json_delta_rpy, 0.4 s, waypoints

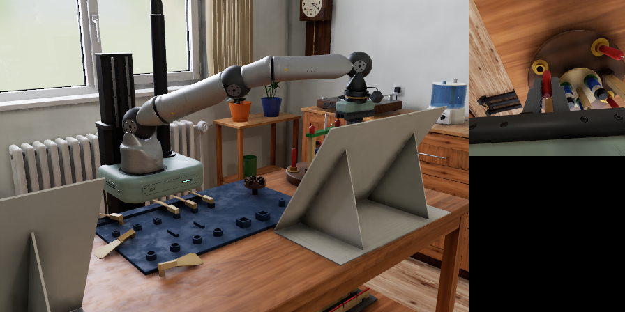R 620 403 125, -1 0 -100, -17 -99 0, 13. Base. Camera 1387 -678 431, -75 61 -26, 63 77 -1

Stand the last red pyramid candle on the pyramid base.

{"arm": {"position": {"x": -0.9, "y": 14.9, "z": -23.9}, "rotation": {"roll": 0.3, "pitch": -0.3, "yaw": -0.5}, "grip": 0.00}}
